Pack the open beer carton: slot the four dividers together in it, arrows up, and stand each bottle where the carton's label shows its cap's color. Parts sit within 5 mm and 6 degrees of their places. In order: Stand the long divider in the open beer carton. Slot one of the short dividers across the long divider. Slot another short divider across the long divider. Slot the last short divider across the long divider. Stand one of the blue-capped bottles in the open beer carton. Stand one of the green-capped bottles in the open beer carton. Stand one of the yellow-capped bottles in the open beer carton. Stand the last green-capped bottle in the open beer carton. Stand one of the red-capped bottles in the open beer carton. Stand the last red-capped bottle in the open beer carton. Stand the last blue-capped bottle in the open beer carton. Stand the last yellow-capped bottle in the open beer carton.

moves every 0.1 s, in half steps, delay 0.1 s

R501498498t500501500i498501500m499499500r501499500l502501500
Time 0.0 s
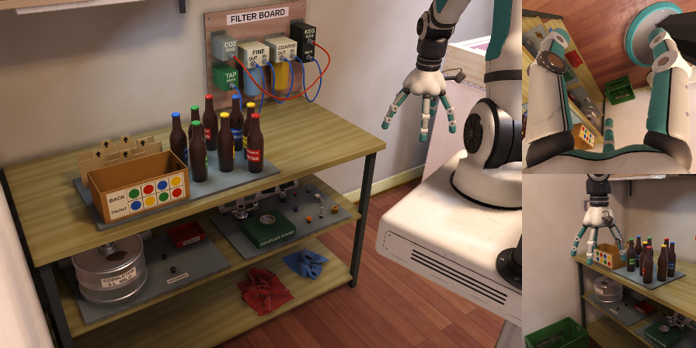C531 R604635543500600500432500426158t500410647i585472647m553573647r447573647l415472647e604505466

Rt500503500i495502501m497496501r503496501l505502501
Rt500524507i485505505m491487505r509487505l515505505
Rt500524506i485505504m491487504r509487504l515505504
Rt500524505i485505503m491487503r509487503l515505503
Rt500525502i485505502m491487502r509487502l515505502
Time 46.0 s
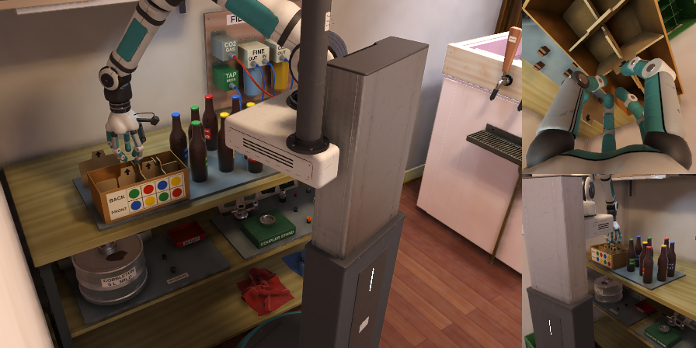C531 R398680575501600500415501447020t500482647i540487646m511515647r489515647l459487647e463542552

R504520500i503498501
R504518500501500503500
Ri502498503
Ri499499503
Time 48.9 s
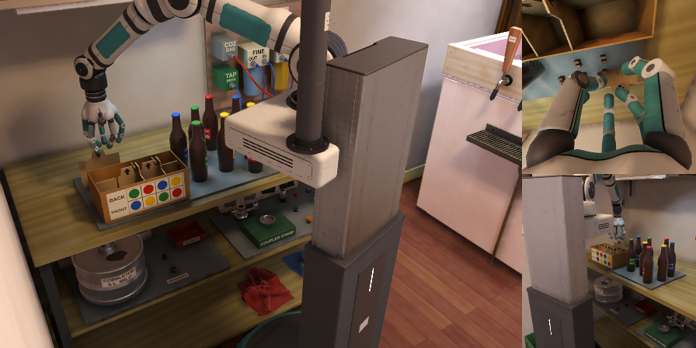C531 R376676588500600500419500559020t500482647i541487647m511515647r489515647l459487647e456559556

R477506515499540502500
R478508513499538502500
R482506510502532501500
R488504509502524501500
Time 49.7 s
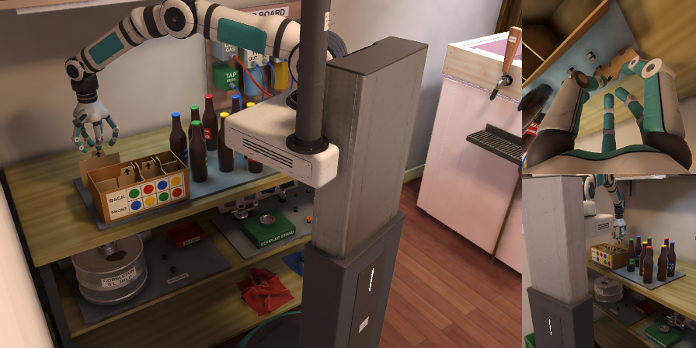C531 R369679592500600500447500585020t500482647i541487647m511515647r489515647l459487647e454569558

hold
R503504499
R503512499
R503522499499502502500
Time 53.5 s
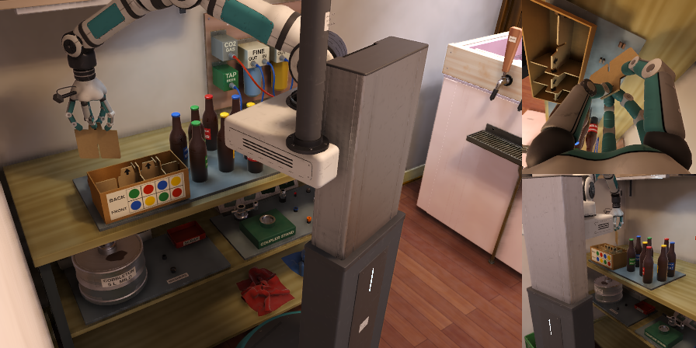C531 R374657585500600500508500600001t500495644i541487647m506508644r494508644l459487647e460547553

R525468469500538500500
R526472467498538499500
R528476465498538499500
R530482464500538500500
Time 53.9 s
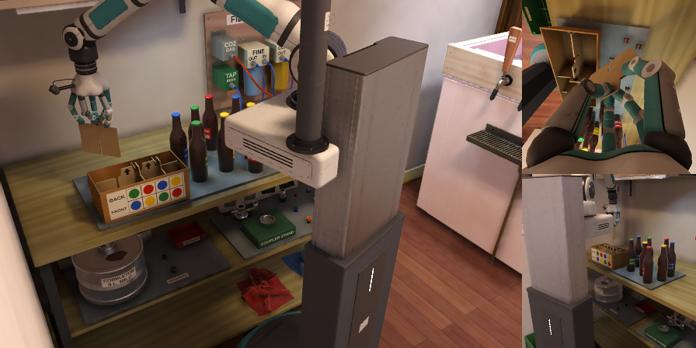C531 R378651578500600500536500593001t500495644i541487647m506508644r494508644l459487647e464538549

R531488463500538500500
R532494461500538500500
R531498460500538500500
R531502460500538500500
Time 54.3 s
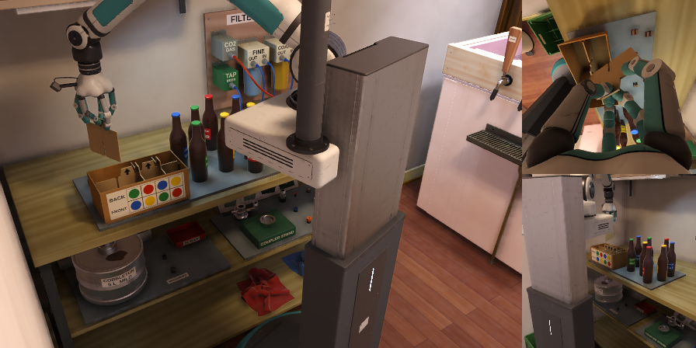C531 R385649569500600500563500577001t500495644i541487647m506508644r494508644l459487647e468531545

R531506463500536500500
R530508464500536500500
R525508469500532500500
R519506476500524500500
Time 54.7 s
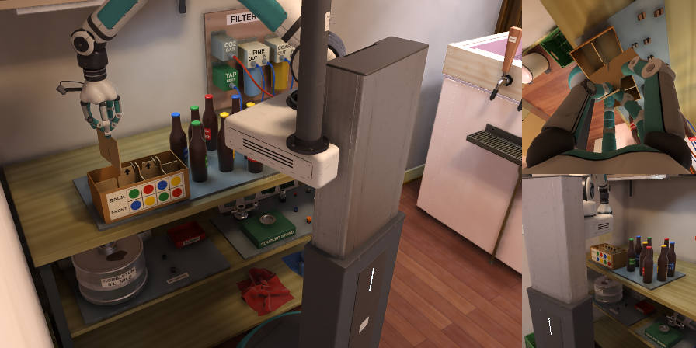C531 R390651561500600501581500558001t500495644i541487647m506508644r494508644l459487647e470528541

R513504487498514499500
R508502495
R505500499500502500500
hold
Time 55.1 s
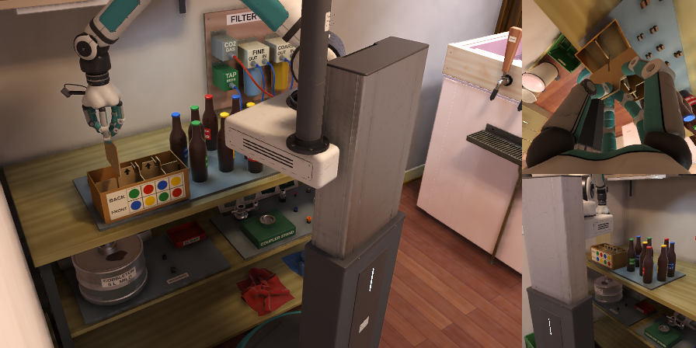C531 R392652559501600500585499553001t500495644i541487647m506508644r494508644l459487647e470527540

hold
hold
R502510501501500498500
R502524501502502497500
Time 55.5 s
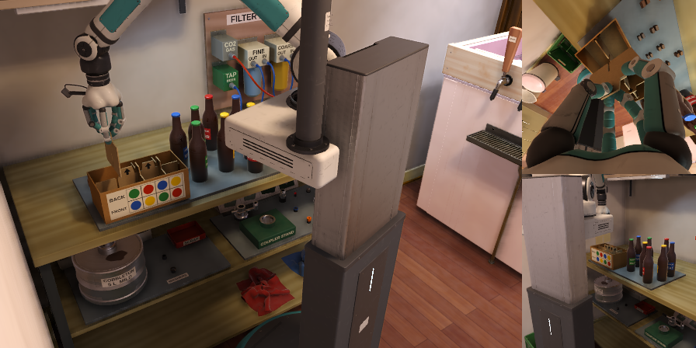C531 R392652559501600500585499553001t500495644i541487647m506508644r494508644l459487647e470528540

R503532499
R503530499
R504528500
R504528500
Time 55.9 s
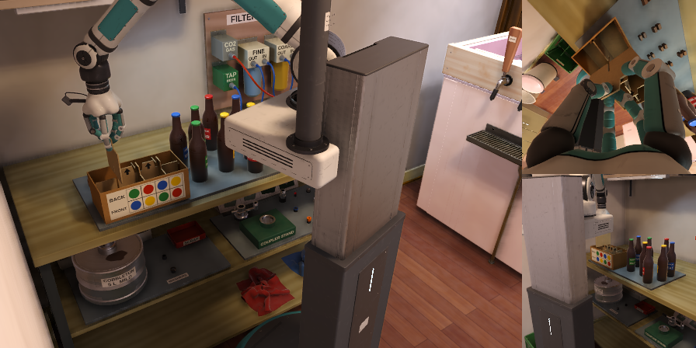C531 R392660559503600501585497552001t500495644i541487647m506508644r494508644l459487647e467531541

R503534499
R503542499
R504554500
R504564500
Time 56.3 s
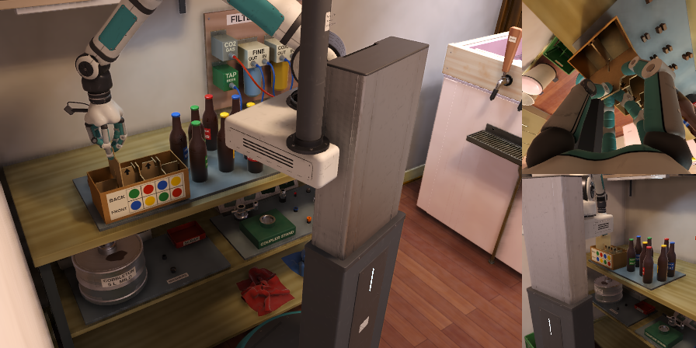C531 R391667559502600501585497552001t500495644i541487647m506508644r494508644l459487647e463536542

R504566500
R503564499
R504554500
R504540500
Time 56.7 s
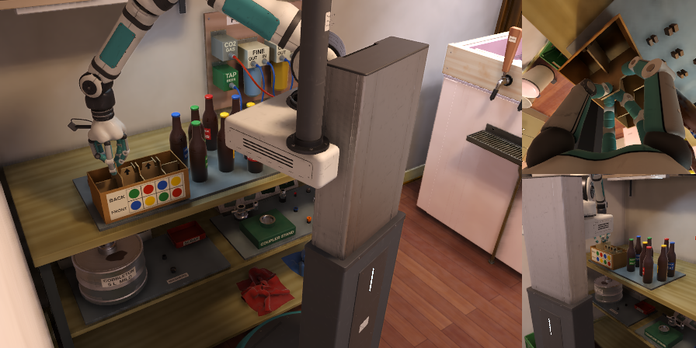C531 R391681559503600501585497552001t500495644i541487647m506508644r494509644l459487647e458544543

R504528500
R503520499
R503516499
R503512499
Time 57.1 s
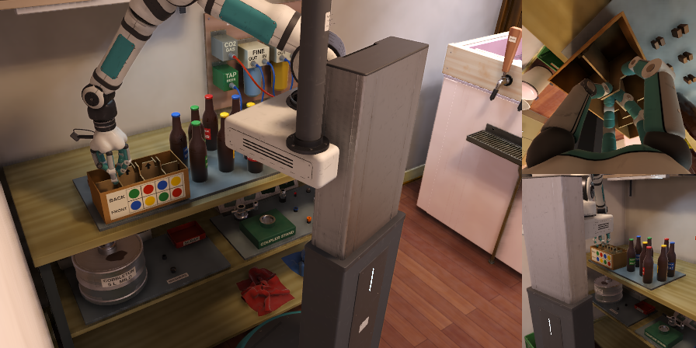C531 R391685559502600501585497552001t500496644i541487647m506509644r494509644l459487647e457547543

R504512500
hold
R504506500
R504500500
R504498500
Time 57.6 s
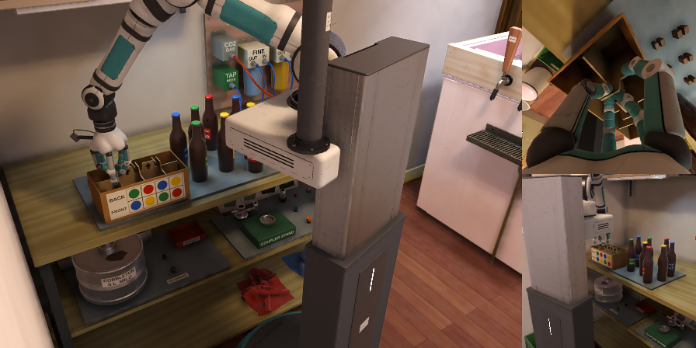C531 R391685559502600501585497552001t500496644i541487647m506509644r494509644l459487647e457547543

R504496500
hold
R504496500
hold
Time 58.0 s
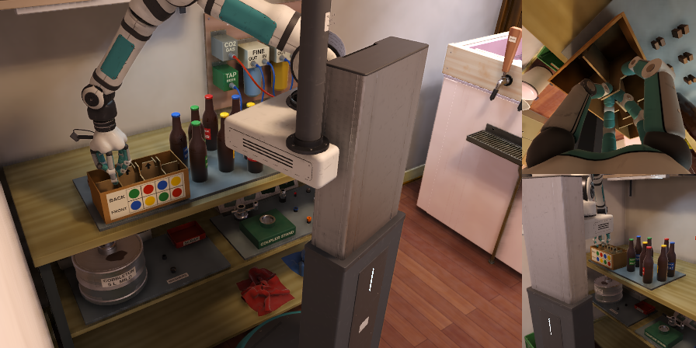C531 R392685559502600501585497552001t500496644i541487647m506509644r494509644l459487647e457547543

hold
Rt500505495m502503500r498503500
Rt500491499m504505500r496505500
Rm504505500r496505500
Rt500491499m504505500r496505500
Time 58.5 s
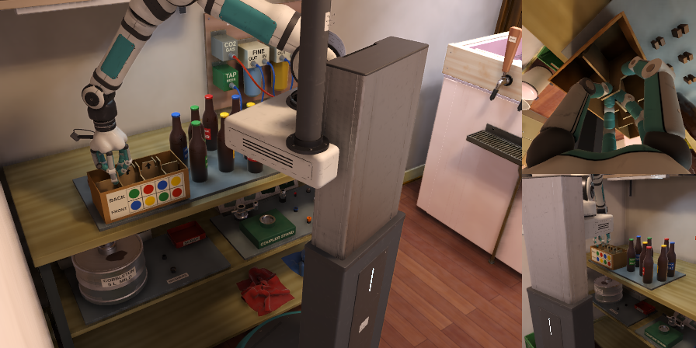C531 R392685559502600501585497552008t500492642i541487647m508512644r492512644l459487647e457547543

Rt500495502m504505500r496505500
Rt500496503m502502501r498502501
Rt500497504m500500502r499500502
Rm499498502r501498502
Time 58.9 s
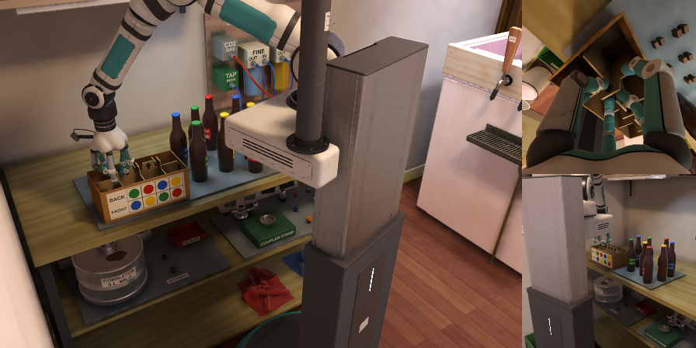C531 R392685559502600501585497552022t500483645i541487647m512516645r488516645l459487647e457547543

Rt500499501m499499501r501499501
Rr501499501
hold
hold
R503484499t500489500i486505499m506508500r494508500l514504499
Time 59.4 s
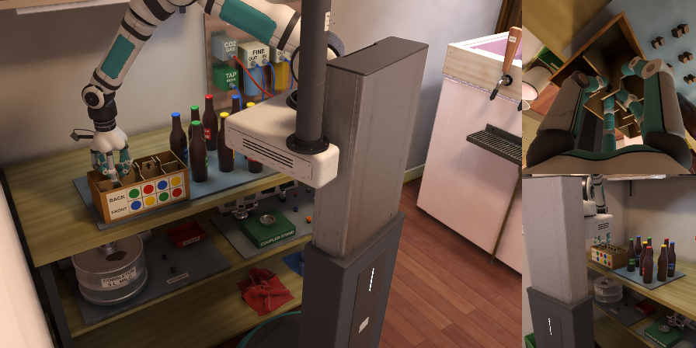C531 R392685559502600501585497552020t500482646i541487647m511515646r489515647l459487647e457547543

R503472499t500486501i489503500m508510501r492511500l511503500
R503466502t500486500i494502500m508511501r492511500l506502500
R508466507
R519464523500498500500r497504500
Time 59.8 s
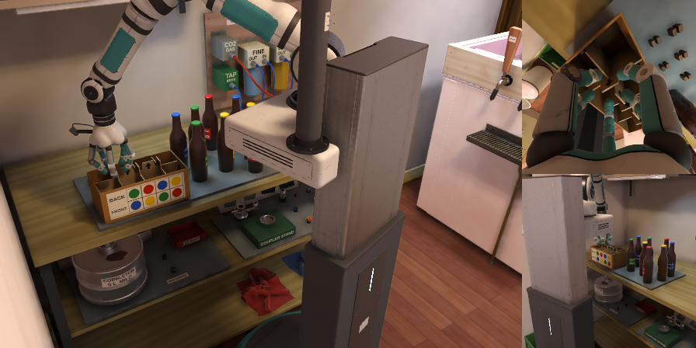C531 R392679560502600501585497552048t500467647i532490647m519526647r481526647l468490647e460542543

R531458542500496500500
R544450559500496500500
R552444570500496500500
R555442576500494500500
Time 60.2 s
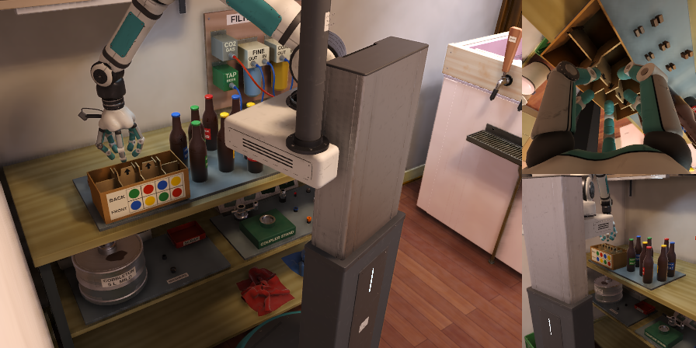C531 R400669571502600501584498554052t500466646i532490647m520527647r480528647l467490647e467533548

R554444581499494502500
R555448584499494502500
R556452586500494500500
R558460587500494500500
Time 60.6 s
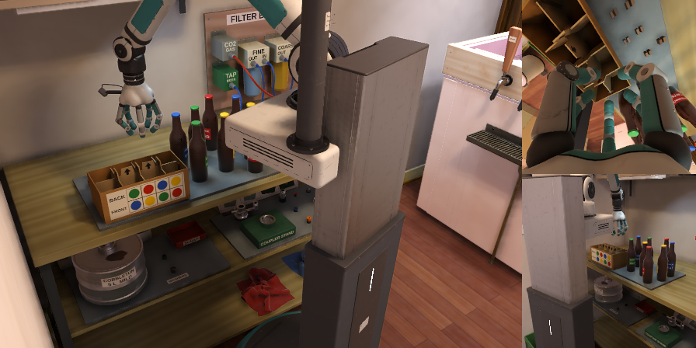C531 R413657591501600501581499559052t500466646i532490647m520527647r480528647l467490647e477525554

R559468588500494500500
R561484589500494500500
R559496588500494500500
R553508575500496500500
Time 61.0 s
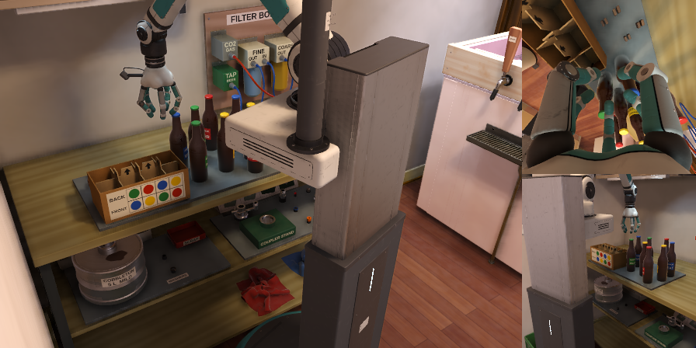C531 R426655610500600500578500562052t500466646i532490647m520527647r480528647l467490647e485523562

R544512556500496500500
R527512532
R512506514
R505502503502500501500
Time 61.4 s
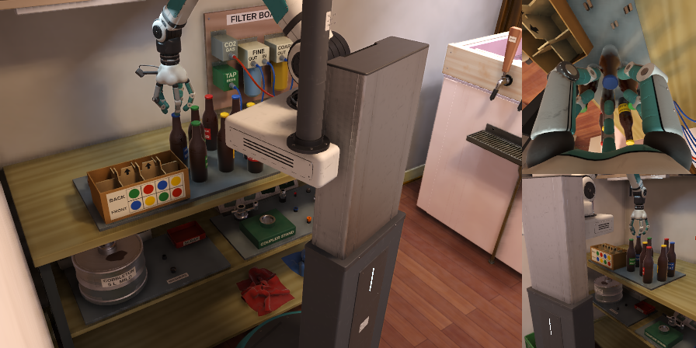C531 R430657616500600500577500563052t500466646i532490647m520527647r480528647l467490647e487525567

hold
hold
hold
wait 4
R503506499t500503500i495501499m497496499r502497500l504501499
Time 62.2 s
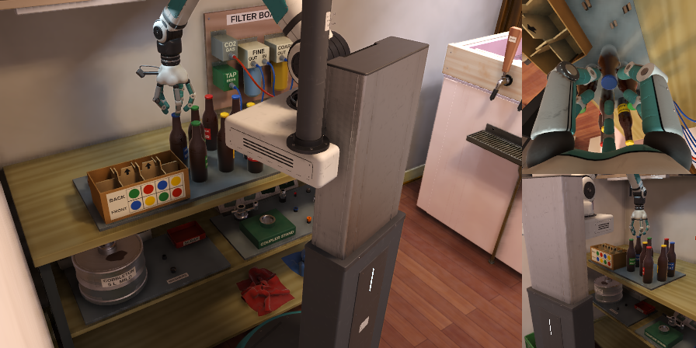C531 R430657616500600500577500563052t500466646i532490647m520527647r480528647l467490647e487525567

R503514499t500504500i494502499m496495499r503496500l506502499
R503524499t500504500m497495500r503496500l505501500
R502532501t500504500i495502500m497496500r503496500l504501500
R504528500t500504500i496501500m497496500r503496500l504501500
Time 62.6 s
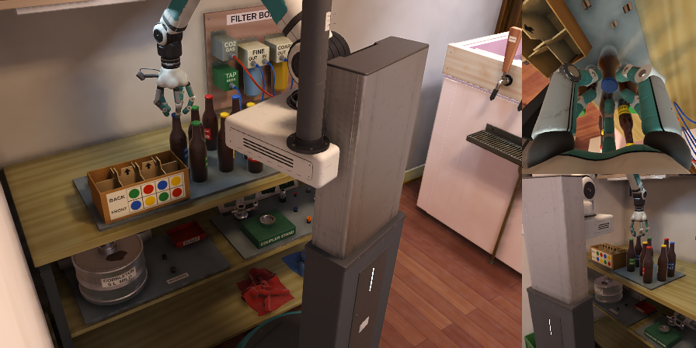C531 R430661616500600500577500563042t500470646i527491646m517523647r483524647l472491646e485527568

R504518500t500504500i496501500m497496500r503496500l505502500
R503508499t500504500i495501500m497496500r503496500
Rt500504500i496502500m497496500r503496500l505501500
Rt500504500i496502500m497496500r503496500l505501500
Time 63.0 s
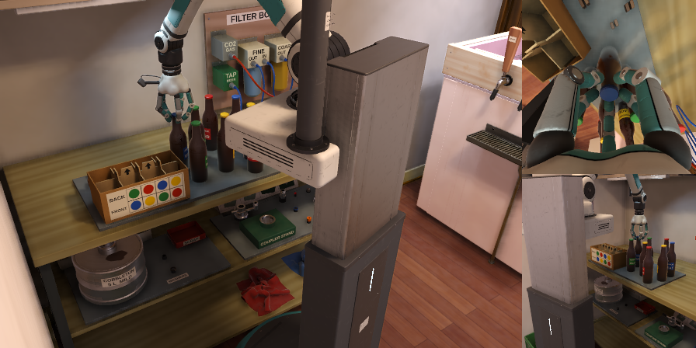C531 R430665616500600500577500563030t500476646i522493647m513518647r486519647l477493647e484529569

Rt500504500i495502500m497496500r503496500l505501500
Rt500504500i495501500m500500499r503496500l505502500
Rt500504500i498501500m500500499r503495500l505502500
Ri500500499r500499499l500500499
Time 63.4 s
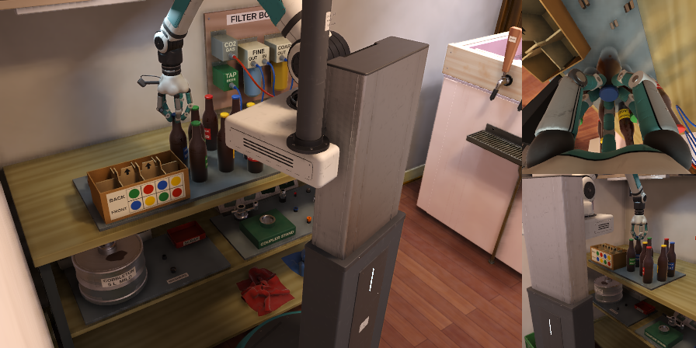C531 R430665616500600500577500563025t500480647i519494647m512517647r488516648l481494647e484529569

Rt500504497i490503495m493491495r506492495l508503495
Rt500509494i482505490m488484491r510486490l515505491
hold
R503496499i485505491m491487492
R503486499t500509495r510487491
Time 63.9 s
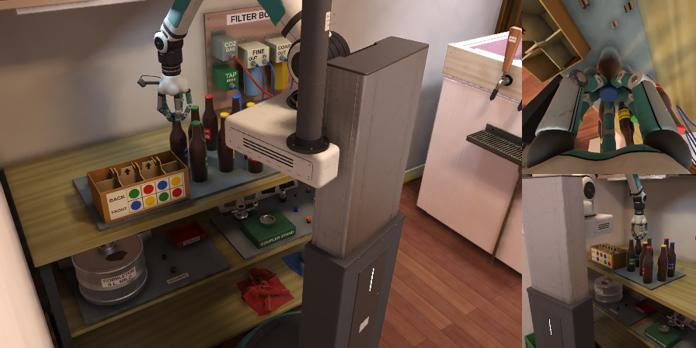C531 R430665616500600500577500563021t500481646i518494646m511515646r489515647l482494646e484529569

R503470499500498500500t500510495i484506491m491487492l515506491
R504442500500494500500t500511494i482507490m489485490r512485489l518507490
R506416497500490500500t500512494i480507489m488484489r513484488l519507489
R509398489500486500500t500513493i479507487m487483487r514483487l520507487
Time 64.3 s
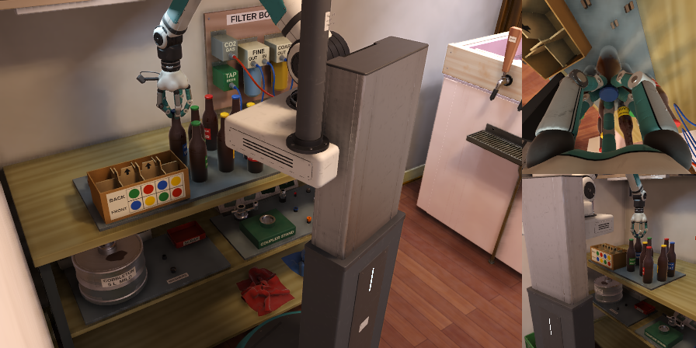C531 R430658616500600500575500566021t500481646i518494646m511515646r489515647l483494646e488523566

R509394480500484500500
R505398468500484500500
R495404453498484499500l520507488
R478420438498484499500
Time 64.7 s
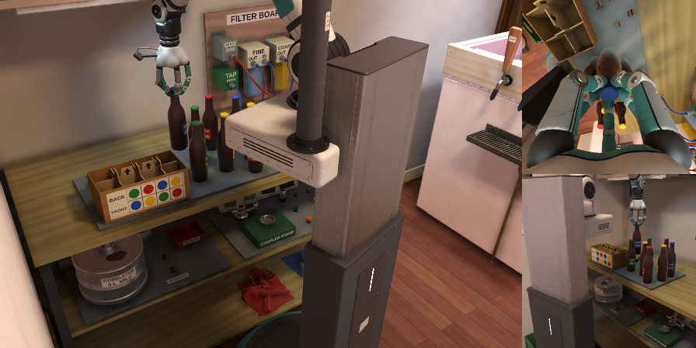C531 R431634609500600500566500575021t500481646i517494647m511515646r489515646l483494646e496513556

R462438427500484500500
R453456419500484500500
R447466417498486499500
R443478415497486501500
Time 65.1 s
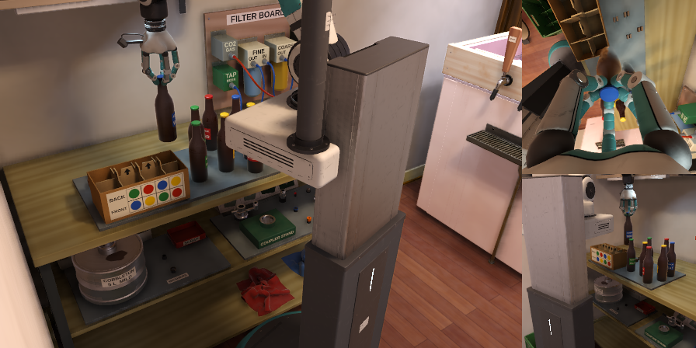C531 R420624592500600501557499582021t500481646i517494647m511515646r489515646l483494646e496510547

R441488414499484502500
R441496414499484502500
R441502414500484500500
R443506415500484500500
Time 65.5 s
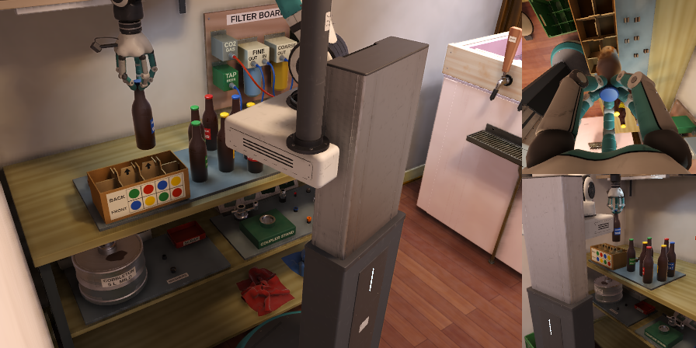C531 R407624574500600501547499588021t500481646i517494647m511515646r489515647l483494646e490512542

R444510414499484502500
R448514416499484502500
R451516418499486502500
R457514431499488502500
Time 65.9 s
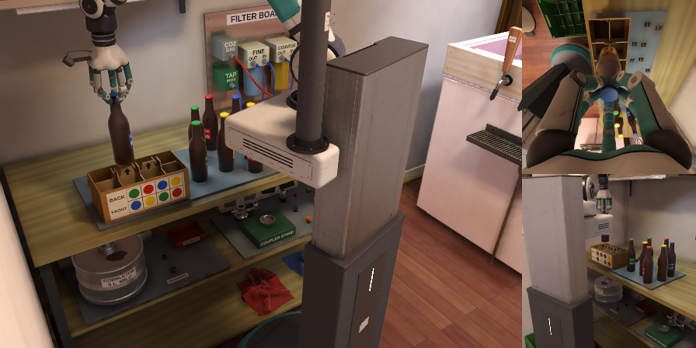C531 R396627558500600501538499593021t500481646i517494647m511515646r489515647l483494646e482516536

R469510447499490502500
R483504469
R495500485500498500500
Ri479508487m488483488l520508488
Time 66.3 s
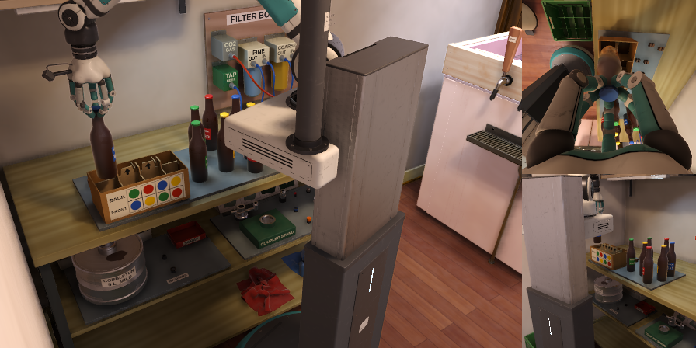C531 R389630548500600500533500595021t500481646i517494647m511515646r489515647l483494646e478519534

hold
R502494501499500502500
hold
R504494500
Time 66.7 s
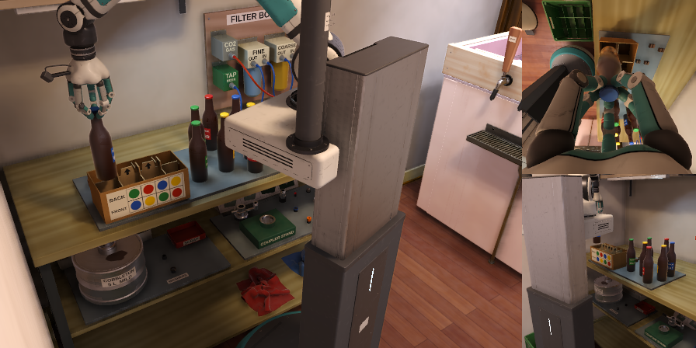C531 R389631548500600500532500595021t500481646i517494647m511515646r489515647l483494646e478519534

R504496500
R504504500
R504514500
R504526500
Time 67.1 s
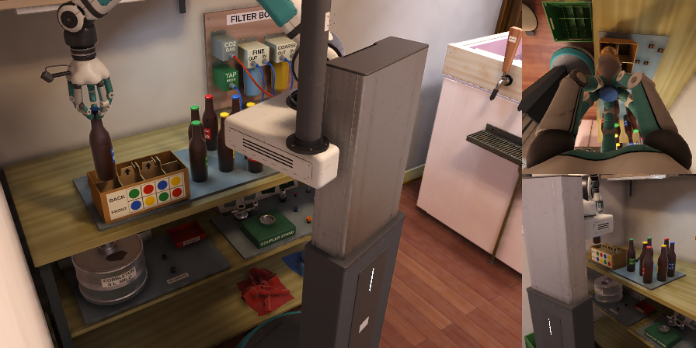C531 R389632548500600500532500595021t500481646i517494647m511515646r489515647l483494646e477519534

R504532500
R504534500
R504536500
R504548500
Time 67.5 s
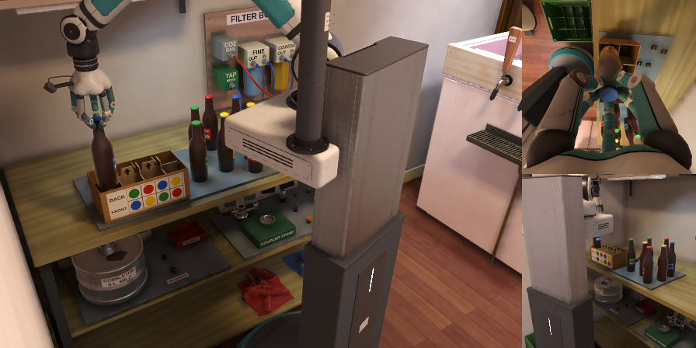C531 R389640548500600500532500595021t500481646i517494647m511515646r489515647l483494646e474522535

R503562499
R503570499
R503572499
R504560500
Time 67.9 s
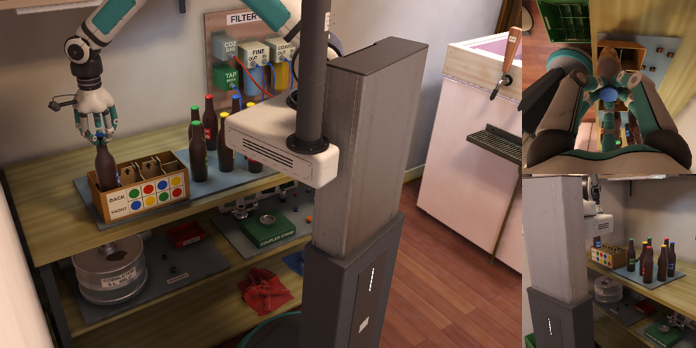C531 R389657548500600500532500595021t500481646i517494647m511515646r489515647l483494646e468529536

R504542500
R504524500
R503512499
hold
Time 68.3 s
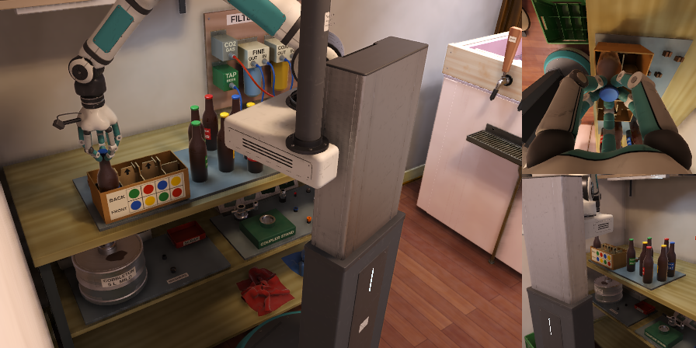C531 R389664548500600500532500595021t500482646i517494646m511515646r489515647l483494646e465533536

hold
hold
R503500502t500507497i489505494m494491495r507491494l511504494
R503502502t500499500i499500500m500499500r500499500l501500500
Ri501500500m500501500r500501500l499500500
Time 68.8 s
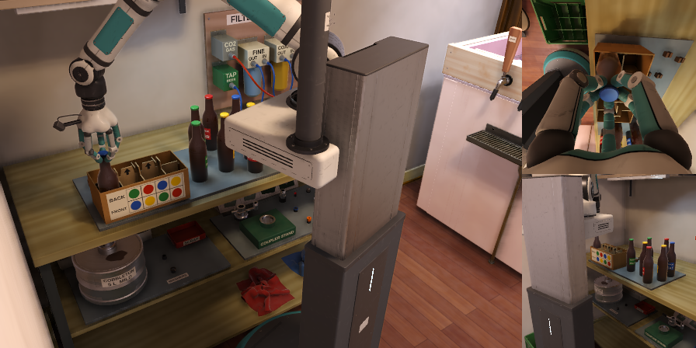C531 R389664548499600500532500595023t500480646i518494647m512516647r488516647l482493647e465533536

Rm500501500r500501500
Rt500500499i501500499m500501499r500501499l499500499
R504498500t500499500m501501500
R504488500t500495500i505498500m503504500r497504500l495499500
R504476500t500489500i510497500m506508500r494509500l490497500
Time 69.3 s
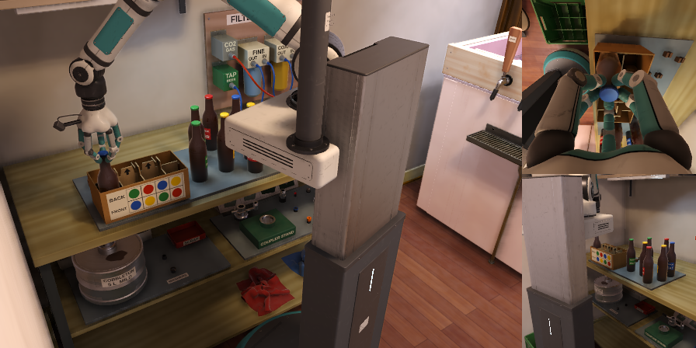C531 R389664548500600500532500595027t500478646i520493646m513518647r487517646l480493646e465533536

R504466500t500488500i512496500m507509500r493510500l488496500
R510464503t500491501m506508500r494508500
R520458514t500496501
R535454528
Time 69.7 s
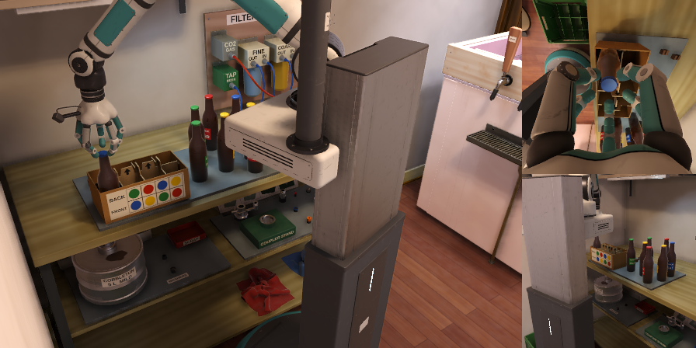C531 R391656549500600500532500595051t500466647i532490646m520527647r480527646l468489646e469528536

R552450545
R569454557
R577464566
R580478568
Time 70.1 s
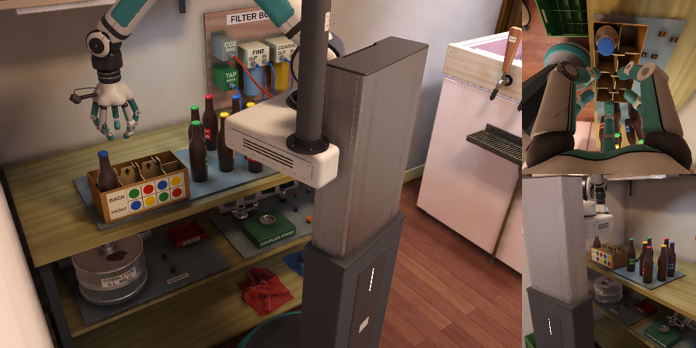C531 R404647560499600500532500595053t500466647i532489646m520528647r480528647l468489646e480518540

R582490569
R584498570
R583506572
R583512572
